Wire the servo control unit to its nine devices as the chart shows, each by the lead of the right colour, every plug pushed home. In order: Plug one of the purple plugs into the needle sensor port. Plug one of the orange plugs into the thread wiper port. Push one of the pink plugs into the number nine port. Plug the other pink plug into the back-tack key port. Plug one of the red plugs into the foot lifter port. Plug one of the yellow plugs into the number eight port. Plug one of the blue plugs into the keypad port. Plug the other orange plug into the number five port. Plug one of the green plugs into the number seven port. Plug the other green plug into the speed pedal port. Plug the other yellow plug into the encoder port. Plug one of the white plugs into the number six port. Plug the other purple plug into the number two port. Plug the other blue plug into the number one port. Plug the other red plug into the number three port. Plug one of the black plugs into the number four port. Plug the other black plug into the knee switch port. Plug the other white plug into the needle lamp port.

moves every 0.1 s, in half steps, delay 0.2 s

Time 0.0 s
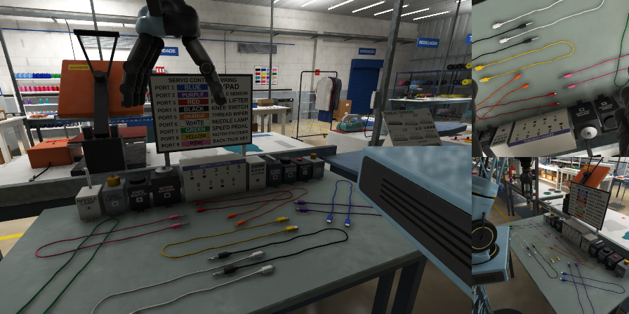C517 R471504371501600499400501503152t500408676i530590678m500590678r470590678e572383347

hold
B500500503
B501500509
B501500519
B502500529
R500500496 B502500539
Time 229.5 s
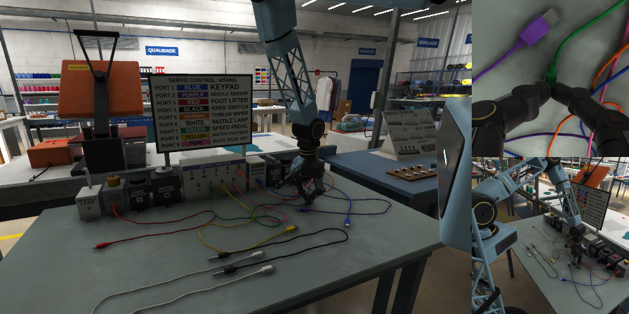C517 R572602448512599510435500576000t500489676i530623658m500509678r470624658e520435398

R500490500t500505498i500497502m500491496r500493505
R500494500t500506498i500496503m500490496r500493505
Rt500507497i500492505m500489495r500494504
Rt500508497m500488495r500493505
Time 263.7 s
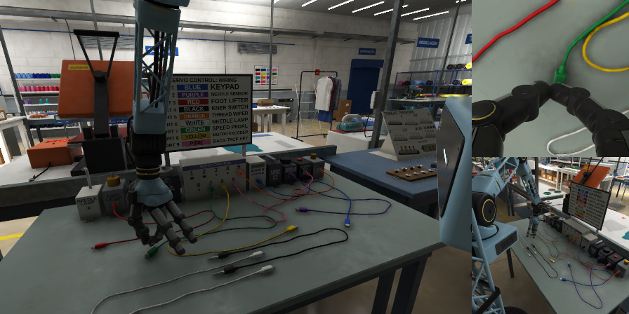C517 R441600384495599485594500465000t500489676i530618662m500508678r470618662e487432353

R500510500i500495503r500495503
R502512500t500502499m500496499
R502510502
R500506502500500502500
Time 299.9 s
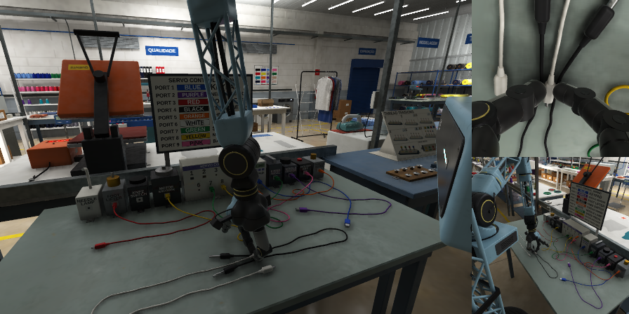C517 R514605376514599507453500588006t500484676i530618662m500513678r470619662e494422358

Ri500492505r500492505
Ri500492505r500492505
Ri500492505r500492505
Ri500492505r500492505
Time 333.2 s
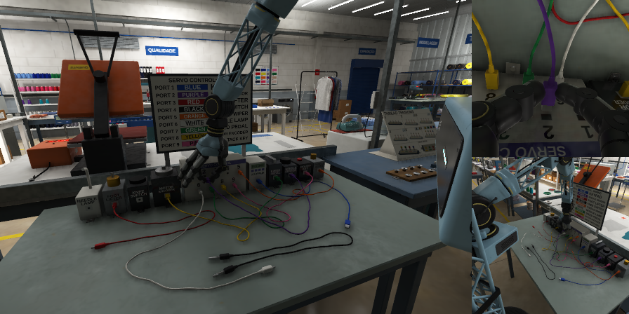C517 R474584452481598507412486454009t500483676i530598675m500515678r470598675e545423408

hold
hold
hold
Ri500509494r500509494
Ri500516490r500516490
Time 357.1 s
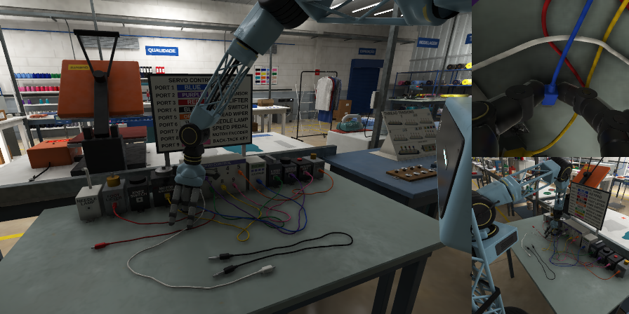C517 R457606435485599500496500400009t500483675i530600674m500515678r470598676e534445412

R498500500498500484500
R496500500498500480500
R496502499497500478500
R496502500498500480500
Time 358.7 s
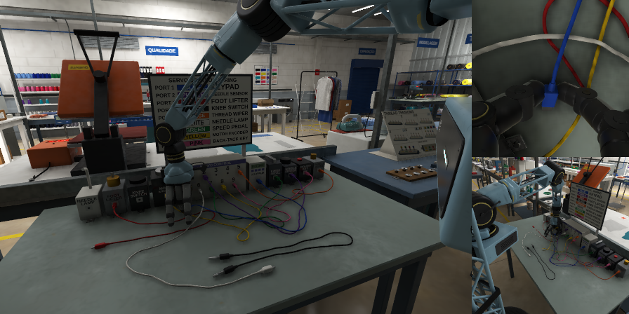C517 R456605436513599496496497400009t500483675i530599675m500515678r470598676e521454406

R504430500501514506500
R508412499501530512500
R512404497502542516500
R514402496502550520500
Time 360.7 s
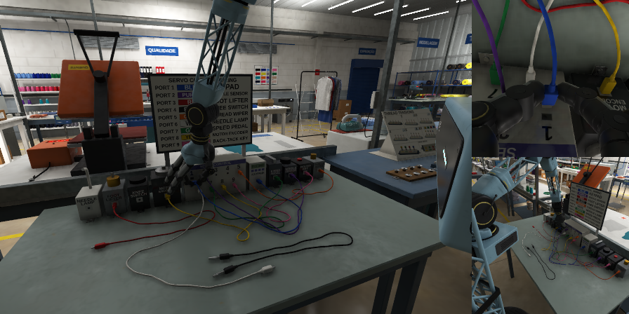C517 R463585447482595524411494454009t500483675i530599675m500515679r470598676e519420389

Ri500507496r500507496
Ri500515491r500514491
Ri500516490r500516490
Ri500515490r500515489
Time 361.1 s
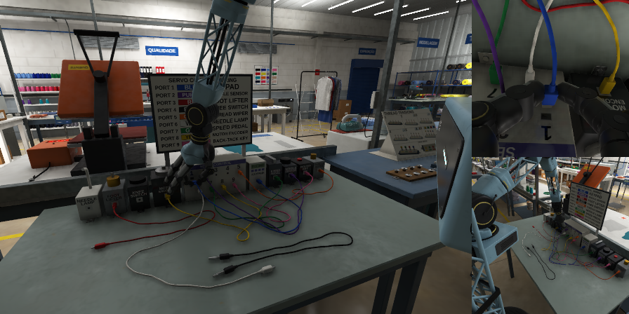C517 R463585447482595524411494454009t500483675i530600675m500515679r470599675e519420388

Ri500511491r500515489
Ri500508493r500513490
Ri500506495
hold
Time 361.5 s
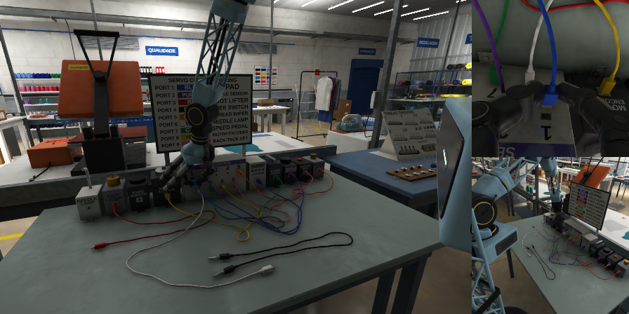C517 R463585447481595524411494454009t500483675i530618663m500515679r470618662e519420388

hold
R500500500502500502500
R500500500509500505500
R498500500513500508500
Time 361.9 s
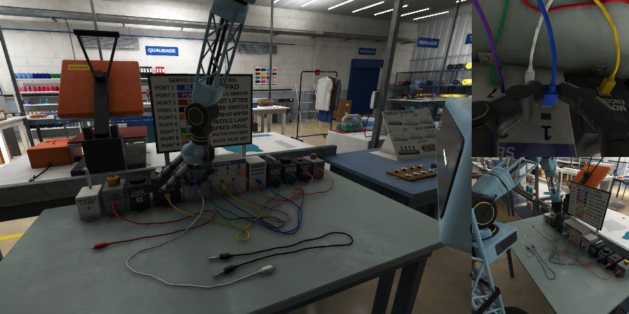C517 R463585447481595524411494454009t500483675i530623659m500515679r470626656e519420388

R498500500517500508500
R500500502517500508500
R500500500517500508500
R499498504515502508500
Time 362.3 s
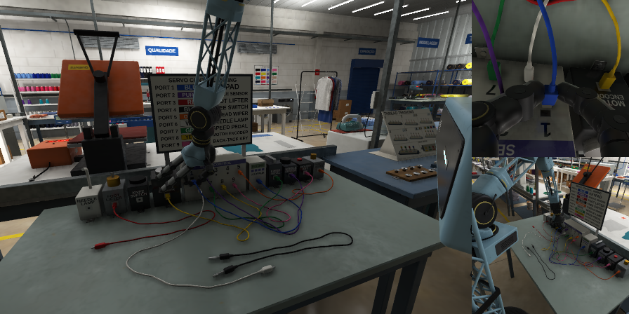C517 R463585447476591533412494453009t500483675i530623658m500515679r470626656e510419379

R497500506511500507500
R497500510506500503500
R498500514
R496500513
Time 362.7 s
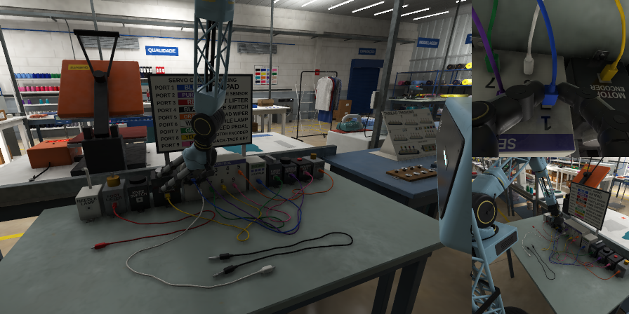C517 R462585449472587541412493453009t500483675i530623658m500515679r470626656e503421372

hold
hold
hold
hold
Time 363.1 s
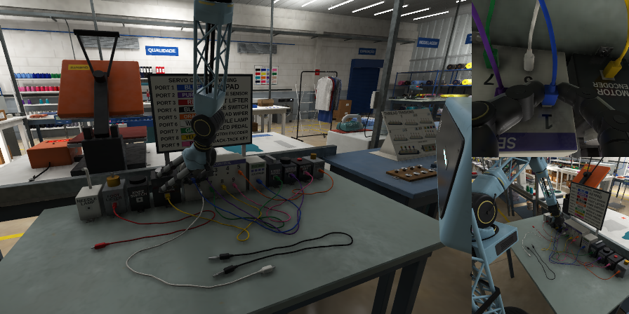C517 R462585450472587541412494453009t500483675i530623658m500515678r470626656e503422373

R499498504
R497498510500498500500
R494498517500496500500
R494500519500494502500
R494498517
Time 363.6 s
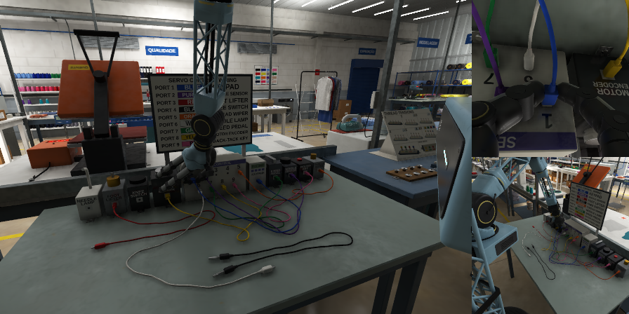C517 R461585451472587541412494452009t500483675i530623658m500515678r470626656e504422374

hold
hold
hold
R497498506
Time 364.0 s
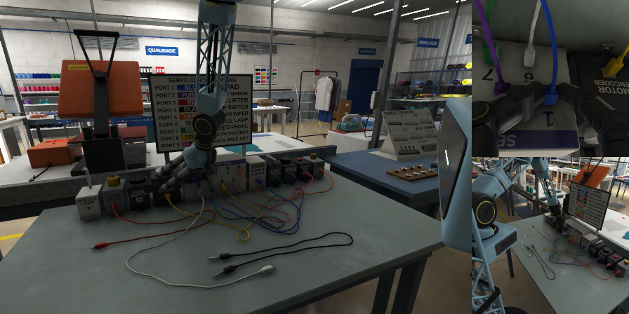C517 R461585452470587540413493451009t500483675i530623658m500515678r470626656e506422376

R498496502t500515494i500502498m500476489
R501492494t500501500i500501500m500499500
R506482481500498500500t500499500m500501500
R512466466500496498500
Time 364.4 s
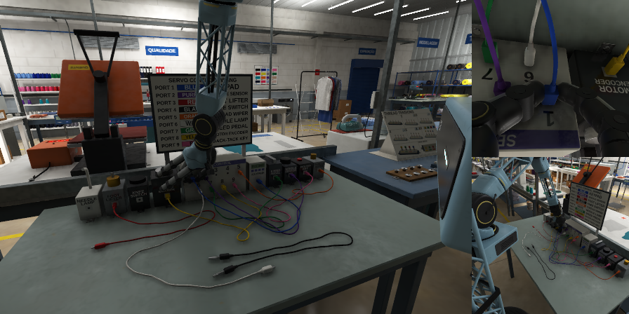C517 R461585453470587540413493451010t500483676i530624658m500516679r470626656e506422376

R520458447498486498500t500500499i500501499
R525462428496474497500t500499499m500501499
R512476416493460493500t500494500i500503498m500505500r500499501
R474490404493446489500t500493501m500506500
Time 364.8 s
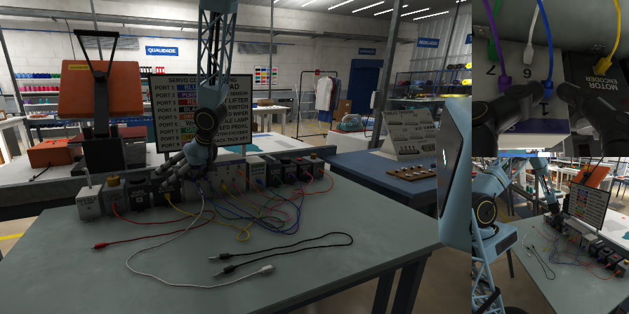C517 R464578444468587538417493445011t500482675i530621660m500516679r470626656e511412373

R443502412492442487500t500495501i500503497m500505500
R431508432492446487500
R429508450493448489500t500499500
R424508455495446489500e573554606
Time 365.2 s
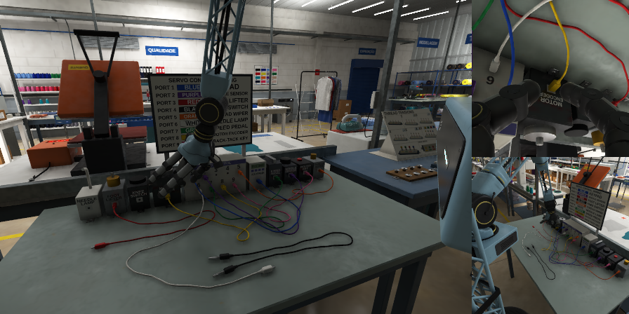C517 R459576427465590524438496422022t500476676i530623658m500522679r470625656e517408377

R418508454497442488500e561572599
R409510445496438486500e539590586
R405510445498436486500e514600567
R400510440500436486500e483602540
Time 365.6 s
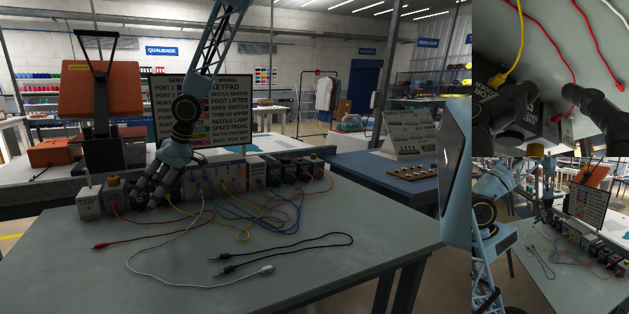C517 R441579415468595506477498403024t500475676i530624657m500523678r470625656e530422399

R395512436502436486500e453598514
R397518434504440487500e432590490
R403526435505446489500
R420536443505458493500
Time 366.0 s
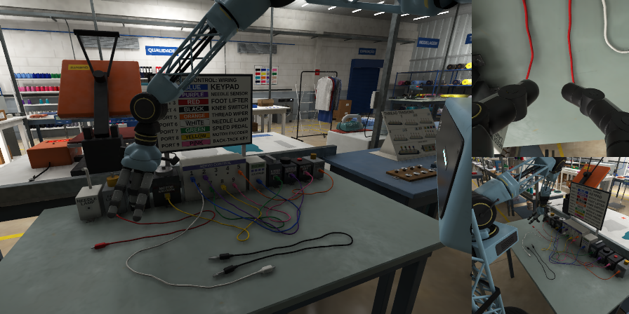C517 R423581404478597495518499402024t500475676i530624657m500523678r470625656e526437404

R440542455505472495500
R462542468504486500500
R477538479
R489526489500500502500
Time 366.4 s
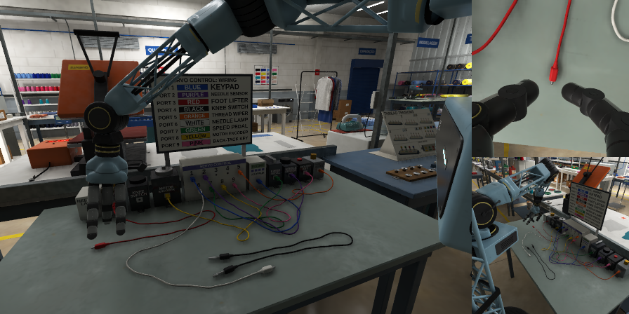C517 R407588392487599492548499412024t500475676i530624657m500523678r470625656e511453398

hold
hold
R502498502
hold
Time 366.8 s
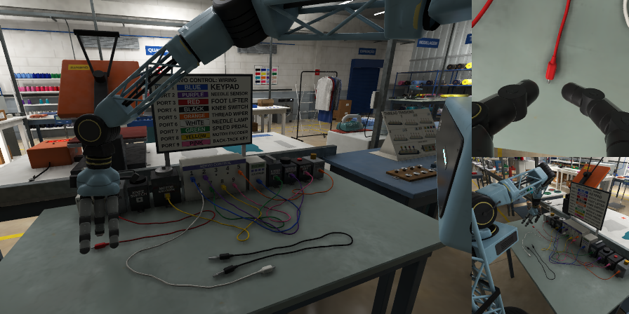C517 R403593389487599492550500414024t500475676i530624657m500523678r470625656e508458395

hold
R500510498
R502520498
R501534496
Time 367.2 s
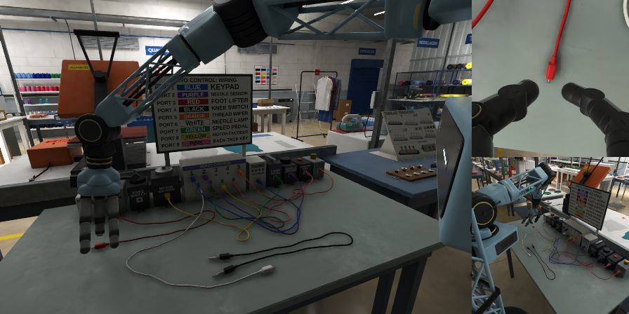C517 R404593389486599492550500413024t500475676i530624657m500523678r470625656e508458395

R501540496
R501542496
R500536500
R500528500
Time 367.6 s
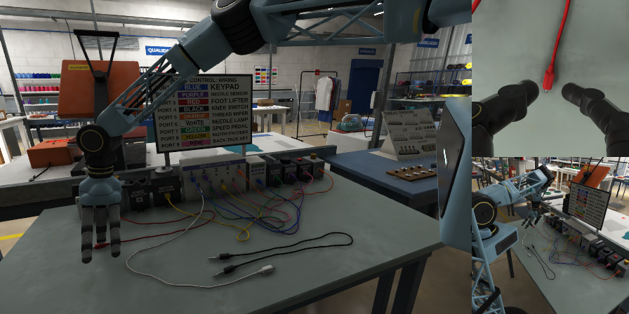C517 R404601389487599492550500413024t500475676i530624657m500523678r470625656e506462395

R500518498
R500508500
R500502500
hold
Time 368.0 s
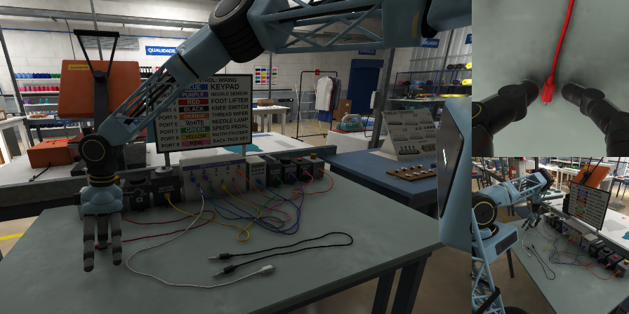C517 R404606388486599492550500413024t500475676i530624657m500523678r470625656e505467394

hold
R500500500
R500502500
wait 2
Rt500504500m500496500
Rt500505500m500495500
Rm500495500
Rt500505500m500494500
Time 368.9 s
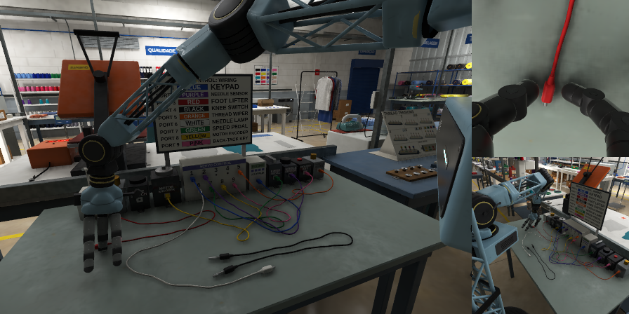C517 R404606389486599492550500413021t500477676i530624657m500521678r470625656e505467394

Rt500505500m500495500
Rt500505500m500494500
Rt500502500m500498500
R502502500t500510496i500497502m500484493r500496503
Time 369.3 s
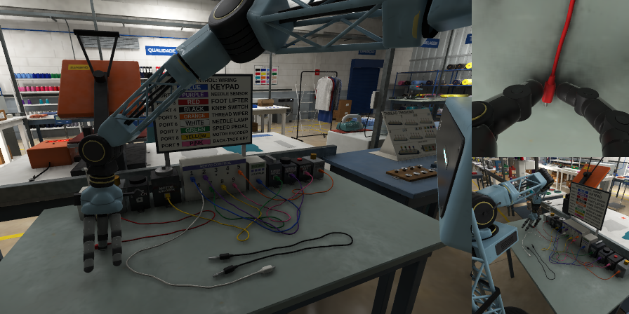C517 R404606389486599492550500413012t500481676i530624657m500516678r470625656e505467394

Rt500520491i500493506m500470484r500493506
Rt500528485i500492506m500460475r500493506
Rt500527486i500492506m500462477r500492506
Rt500527486i500492506m500462477r500492506
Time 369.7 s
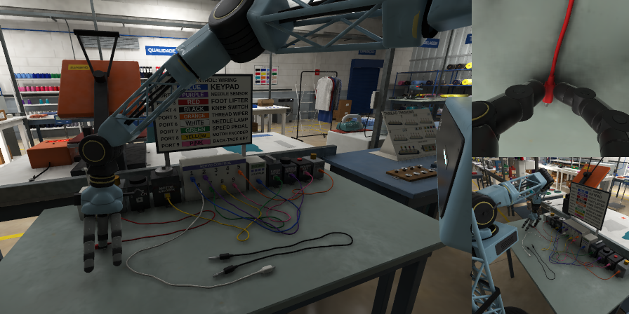C517 R404606389486599492550500413006t500483676i530620661m500513677r470621660e505467394

Ri500492505r500492506
Ri500492505r500492505
Ri500492505r500492505
Ri500492505r500492505
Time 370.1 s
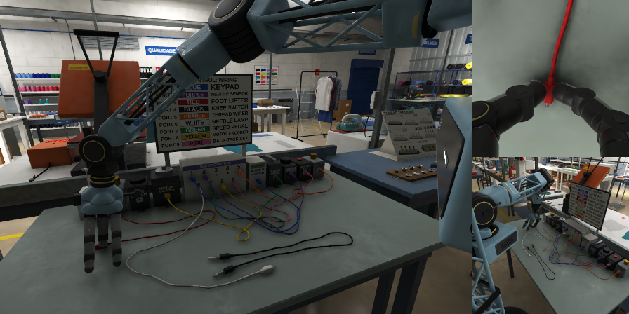C517 R404606389486599492550500413006t500484675i530610668m500512677r470611667e505467394

Ri500492504r500492505
R500492500i500491504r500492504
R500478500
R504454503500504500500i500496503e513468508
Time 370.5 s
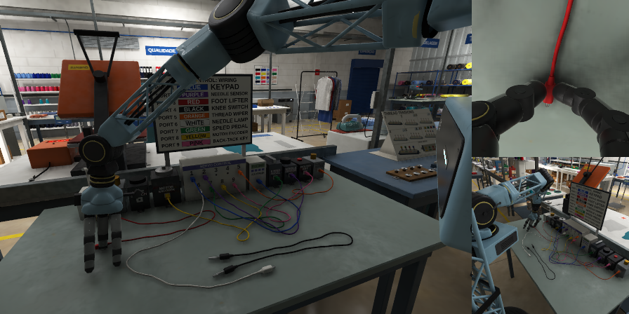C517 R404606389486599492550500413006t500484675i530602673m500512677r470603673e505467394

R511432507500508500500r500497501
R520414512500516500500
R528398517500526500500
R541396525500534498500
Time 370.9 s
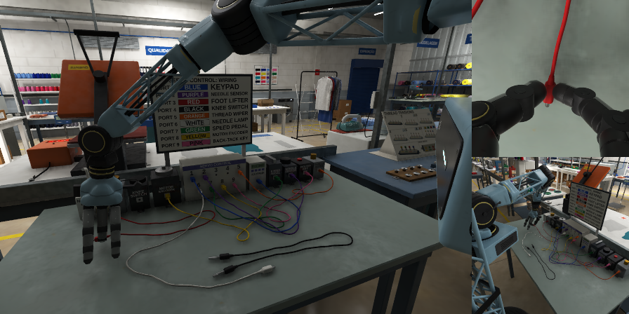C517 R405598389486599493548500412006t500484675i530596676m500512677r470597675e507460395

R557404535498540498500
R574424545498544498500
R587448554498546500500
R594470561500548500500e557430507
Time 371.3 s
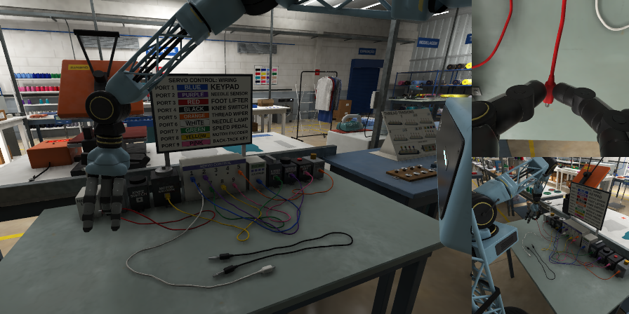C517 R415575396484599497522501402006t500484675i530595677m500512677r470595676e519433396

R599486564500550498500
R601494564500552498500
R601496564498554498500
R600496562498552498500
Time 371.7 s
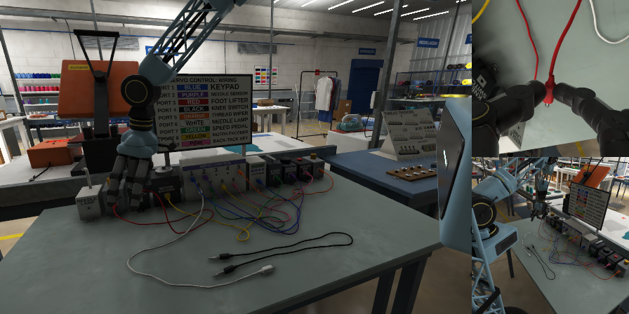C517 R432570407484599502491501400006t500484675i530595677m500512677r470595676e527422397

R601496564500552498500
R599496564500552500500
R598496562500550500500
R599498566500548498500
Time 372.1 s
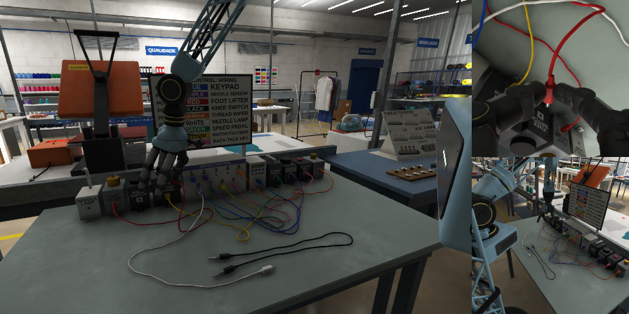C517 R455569422486599508450500413006t500484675i530595677m500512677r470595676e537410395

R597502569502546498500
R587516572502542498500
R576534575500538498500
R554550578500534500500
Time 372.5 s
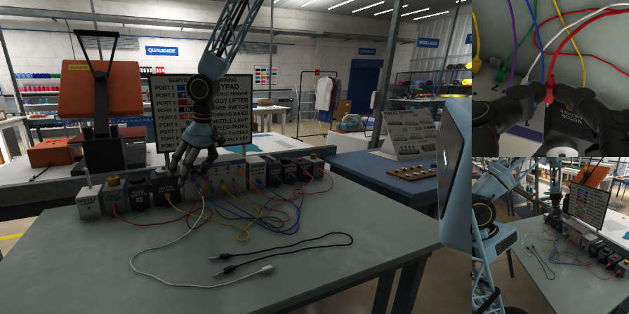C517 R473569434489599512426500433006t500484675i530595677m500512677r470595676e541406395

R531560573500526500500
R509550559502516500500
R500534546
R496516531
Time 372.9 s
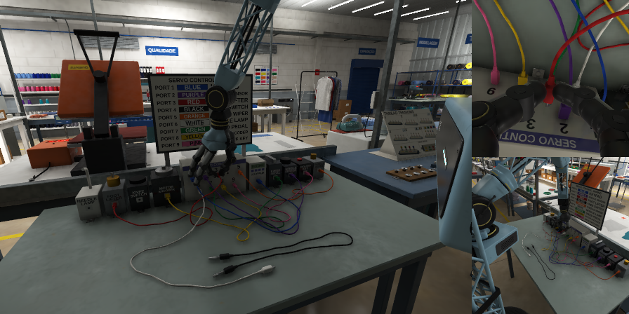C517 R485579451493599514411500454006t500484675i530595677m500512677r470595676e543416403

R498506514
hold
R498500500
hold
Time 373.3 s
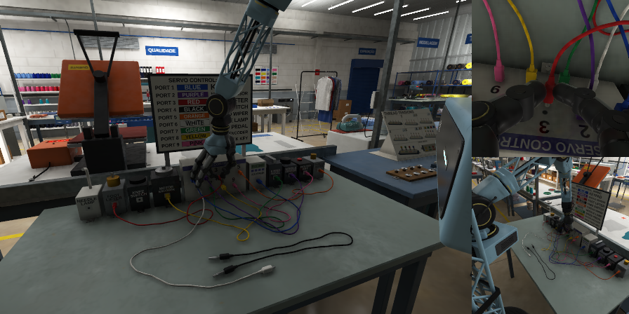C517 R485583456493599515411500455006t500484675i530595677m500512677r470596675e543420405

Rt500527486i500514492m500462478r500514492
Ri500516491r500516491
Ri500516490r500516490
Ri500515489r500515489
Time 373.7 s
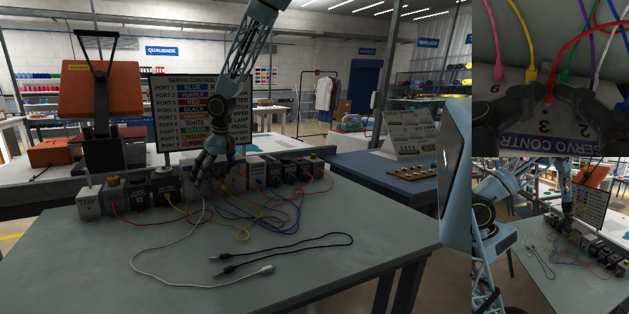C517 R485583456493599515411500455006t500484675i530601673m500512677r470602672e543420405

Ri500515489r500514489
Ri500512491r500510493
Ri500508493r500505496
Ri500503497r500503498
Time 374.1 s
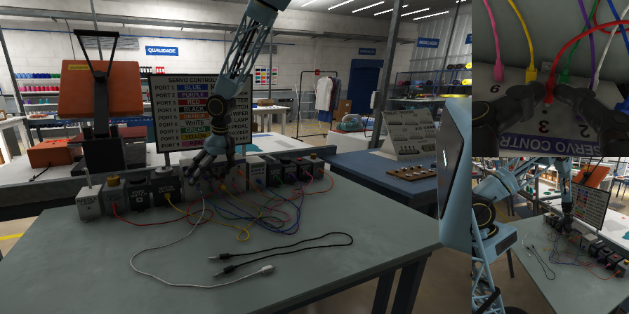C517 R485583456493599515411501455006t500484675i530621660m500512677r470621659e542420404

hold
hold
R500500502
R499500508500502502500
R497500512
